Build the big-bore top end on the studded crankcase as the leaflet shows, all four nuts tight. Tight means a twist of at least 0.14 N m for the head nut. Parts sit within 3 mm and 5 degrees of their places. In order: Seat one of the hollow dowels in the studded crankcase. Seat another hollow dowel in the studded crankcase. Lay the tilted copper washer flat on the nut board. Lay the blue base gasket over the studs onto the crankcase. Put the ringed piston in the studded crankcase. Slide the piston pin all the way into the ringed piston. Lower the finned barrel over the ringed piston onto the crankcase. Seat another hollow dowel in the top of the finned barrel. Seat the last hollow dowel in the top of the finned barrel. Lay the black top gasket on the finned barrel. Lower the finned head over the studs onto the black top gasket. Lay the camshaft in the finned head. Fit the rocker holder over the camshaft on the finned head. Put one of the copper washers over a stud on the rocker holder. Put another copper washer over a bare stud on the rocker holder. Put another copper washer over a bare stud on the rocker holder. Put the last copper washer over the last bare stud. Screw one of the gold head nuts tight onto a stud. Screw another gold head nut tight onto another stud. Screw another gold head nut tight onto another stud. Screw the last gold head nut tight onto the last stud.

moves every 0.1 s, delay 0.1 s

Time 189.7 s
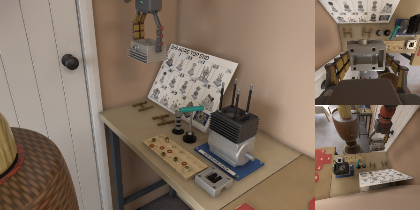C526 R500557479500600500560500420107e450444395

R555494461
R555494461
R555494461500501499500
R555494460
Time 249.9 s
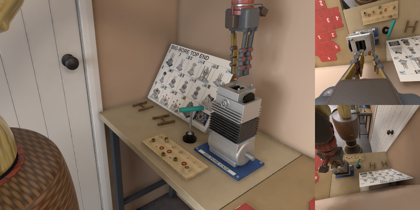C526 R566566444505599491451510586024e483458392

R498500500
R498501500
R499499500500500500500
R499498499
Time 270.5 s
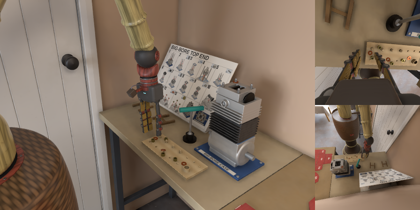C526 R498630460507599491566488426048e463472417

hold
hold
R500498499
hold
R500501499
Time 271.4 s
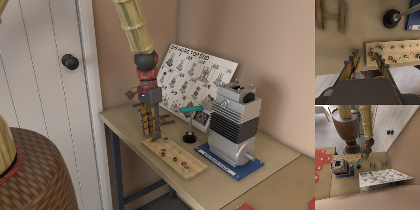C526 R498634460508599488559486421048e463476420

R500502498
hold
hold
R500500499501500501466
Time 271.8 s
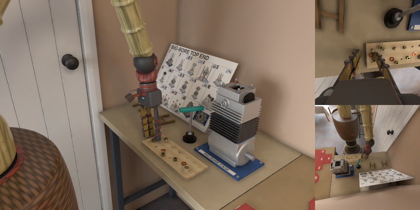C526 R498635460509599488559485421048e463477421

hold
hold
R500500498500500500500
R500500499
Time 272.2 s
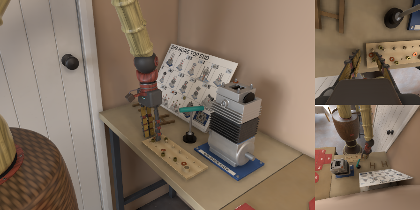C526 R498635460509599489559486421047e463477421

hold
hold
hold
hold
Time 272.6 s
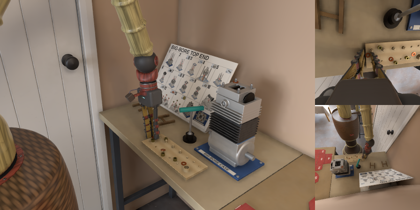C526 R498635460509599488559485421016e463477421

hold
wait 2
R499497499
R499493499
R500490499
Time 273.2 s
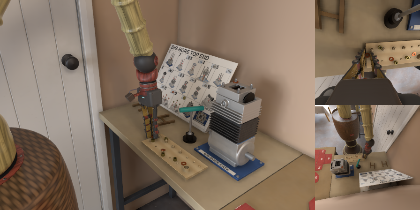C526 R498635460509599488559485421016e463477421

R501489498
hold
R500496498
hold
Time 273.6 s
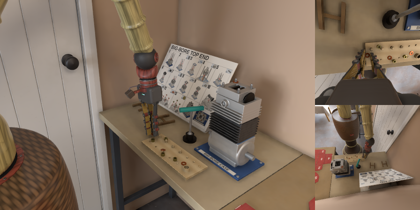C526 R498632460508599489559486421016e462474419

hold
R500486499500499500500
R500472499501497500500
R500455500502493501500
R500444499502489502500
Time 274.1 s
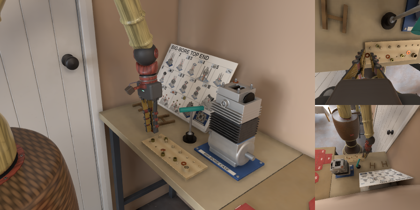C526 R498626460509599489561486422016e461470417

R501436499502486502500
R500434498501485502500
R500432499501485503500
R502432499501485503500
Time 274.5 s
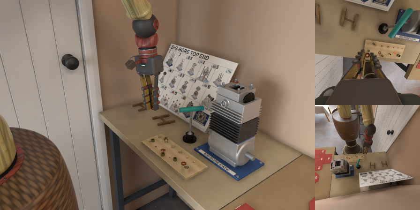C526 R498601460508599494575490435016e455453404

R512434496501484503500
R524440491501484503500
R541455485501485503500
R554470480500485503500
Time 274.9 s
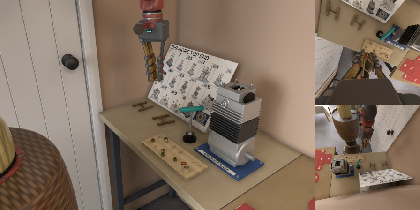C526 R505570458505600499590495456016e452440389

R561486477500485503500
R564494477500485503500
R563498476500485502500
R563498476501485502500
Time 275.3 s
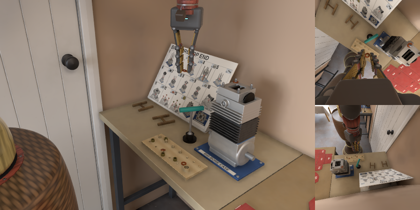C526 R528565450500600500597500475016e462443387

R562499475500485502500
R562499476500485502500
R558499478500486502500
R552499481500487501500
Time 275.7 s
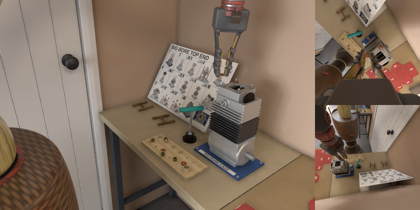C526 R559565439494600500600506501016e483456385

R538503485500490500500
R523506491500494500500
R509505496499497499500
hold
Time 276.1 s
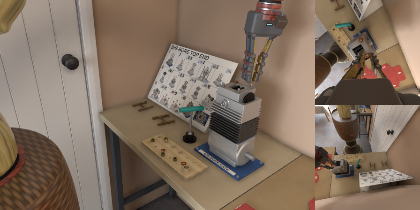C526 R574567433492600499599508513016e491463385

R497497500500500499500
hold
R499499500
R499502501
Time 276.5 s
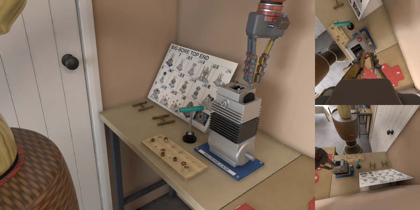C526 R574567433493600499599507514016e492464385

R499503501
R498502500
R497501500
hold
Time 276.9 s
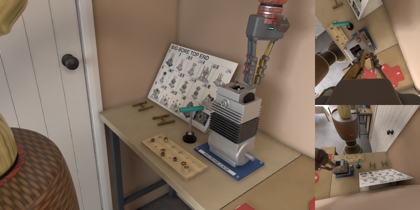C526 R575569433493600499599507514016e492464385

R496499499
hold
R496499500
hold
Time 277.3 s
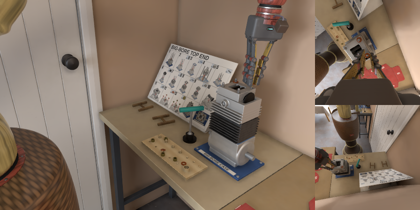C526 R574569433493600499599507514016e492464385

R497500499
hold
R498501499500500500508
hold
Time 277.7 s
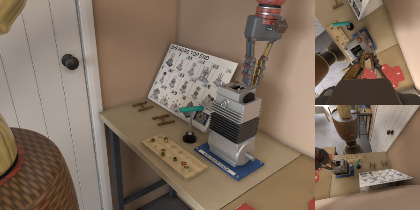C526 R574569433493600499599507514016e492464385

hold
hold
hold
hold
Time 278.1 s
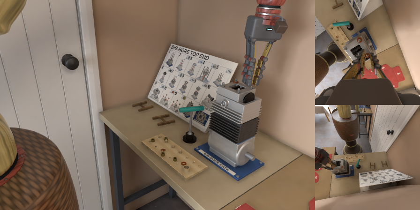C526 R574570433493600499599507514017e492464385

hold
hold
hold
hold
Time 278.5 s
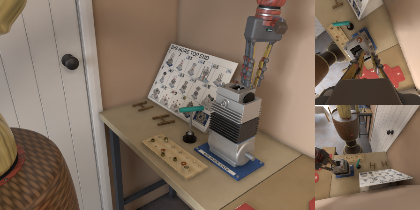C526 R574570433493600499599507514024e492464385

hold
hold
R497498500
hold
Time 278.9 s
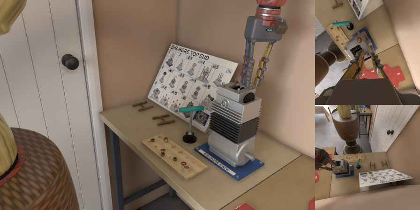C526 R574570433493600499599507514024e492464385

hold
hold
hold
R498498500500502500500
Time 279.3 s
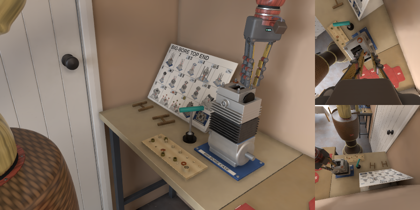C526 R574570433493600499599507514024e491464385

R498497500500503500500
R498497499500505500500
R498498499500508500500
R498499499500510500500
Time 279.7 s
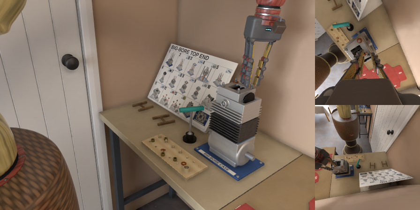C526 R573570433493600499599507509024e491464385

R498498499500512500500
R498498499501513500500
R498498499501514499500
R498498498500515499500
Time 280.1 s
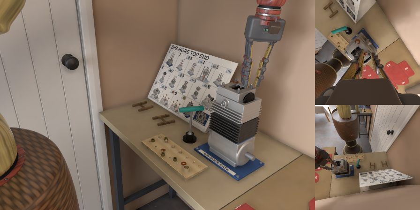C526 R573570433493600501599507492024e491463384

R497497499500516500500
R498498499500516500500
R498498499500516500500
R497498499500516500500
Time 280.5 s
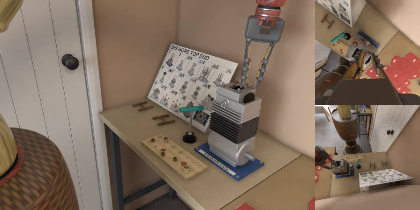C526 R573570433494600502595507469024e491462383

R497498499500515500500
R497498499500514500500
R498498499500512500500
R498498499500510500500
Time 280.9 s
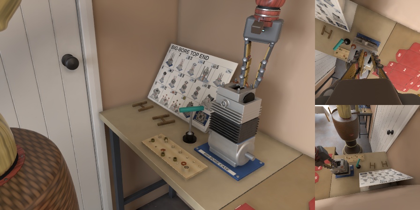C526 R572570432494600504584507446024e490461383

R498498500500509500500
R498498500500506500500
R498498500500504500500
hold
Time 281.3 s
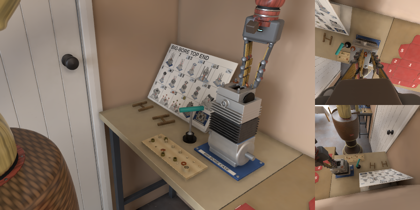C526 R572570432495600504577507437024e490461383

hold
R498498499500500500505
hold
hold
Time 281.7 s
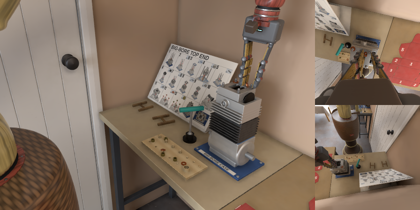C526 R572570432495600504576507435024e490461383

hold
hold
R498499500
R498500500
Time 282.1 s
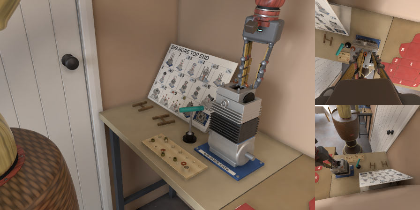C526 R572570432495600504576507435029e490461382

R498501501
R498500501500500500504
R498499500
hold
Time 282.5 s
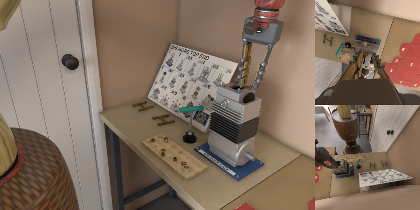C526 R572571433494600504576507435029e490461383

R497499500
R497500501500500499508
hold
R498499500500500500504
hold
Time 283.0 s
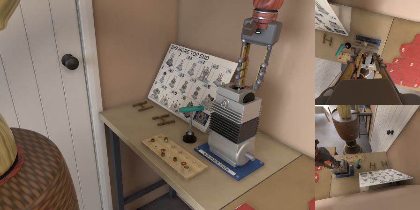C526 R572572433495600504576506435037e489461383

hold
hold
R498489499
R498481500500501500507
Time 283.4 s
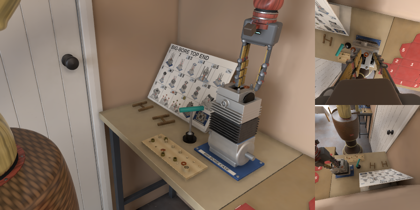C526 R572572433495600504576507435041e489460383

R499483501499510500500
R499491501497521500500
R500497502496531501500
R500498503496537501500
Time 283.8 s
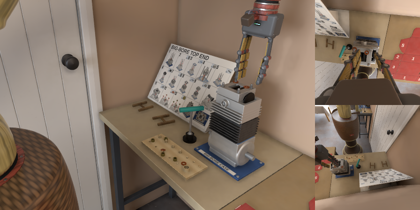C526 R572566433495600502560505420048e489460383

R500499503495539500500
R499498502495540500500
R499498502495540501500
R500499502495540501500
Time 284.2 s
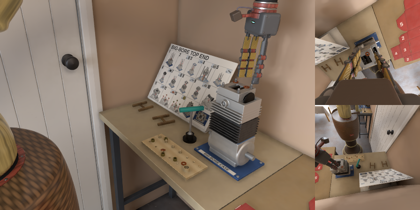C526 R573566435495600498505498400048e490463386

R500500503495540501500
R499500503495540501500
R500498503495538500500
R499498502495536500500
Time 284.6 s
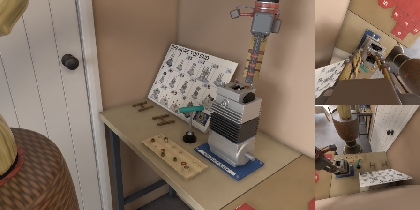C526 R573567436491599495454491412048e492466388

R499498502497529500500
R499499501498520500500
R498498500499510500500
R498498500
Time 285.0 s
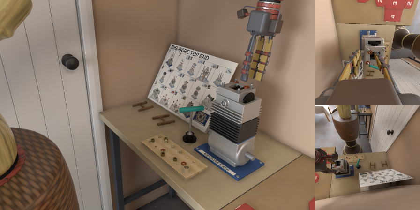C526 R574567437488599493421487440048e494469389

R498498500500500500500
hold
R498500500
R498507499
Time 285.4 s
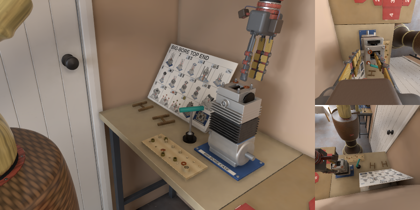C526 R574567437488599493419486443048e494469389

R498514499
R499514499
R499509499
R498503499
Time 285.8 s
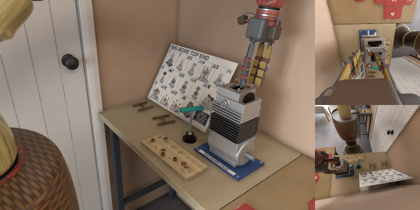C526 R574572437488599493419486443048e495471390

hold
hold
hold
R499499500500500500466
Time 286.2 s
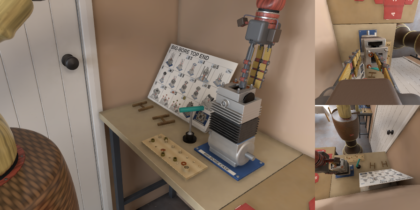C526 R574573436488599493419486442048e495471390

hold
hold
hold
hold
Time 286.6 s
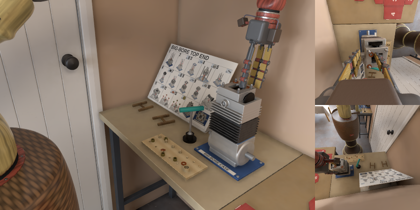C526 R574573437487599493419486443045e495472390

R499500500
hold
hold
hold
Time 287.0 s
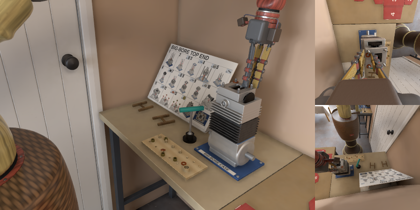C526 R574573436488599493419486443017e496472390

hold
hold
hold
R498499500
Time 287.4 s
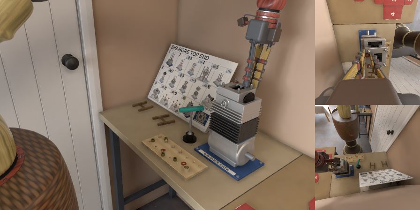C526 R574573436487599493419486443016e496472390

R498497501
R498495501
R498492500
R497487499
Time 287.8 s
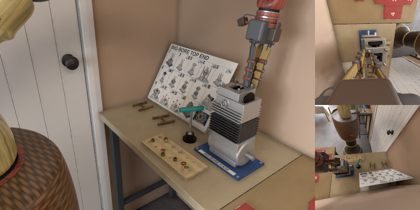C526 R574573437487599493419486443016e495471390

R497484499500499500500
R498487499501492499500
R499493498502485499500
R498497498501488500500
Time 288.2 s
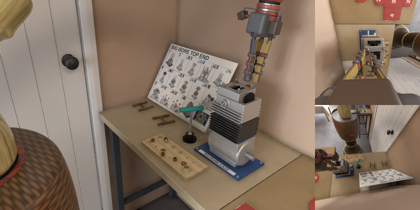C526 R573568437489599493422487438014e494469389

hold
hold
R498499500498504501510
R498499501496507503500
